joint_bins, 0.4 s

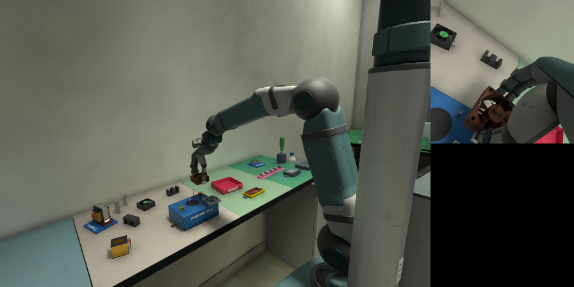R joints -8 8 101 37 9, 588 99 149, -7 9 -99, 100 2 -7, 50, tips 15 14 124, 23 79 125, 6 79 125. Torso joints 482. Camera -162 460 469, 84 -50 -22, -52 -85 -5

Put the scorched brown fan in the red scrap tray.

158 148 101 136 129 94 128 128 128 128 128 128 128 128 128 128
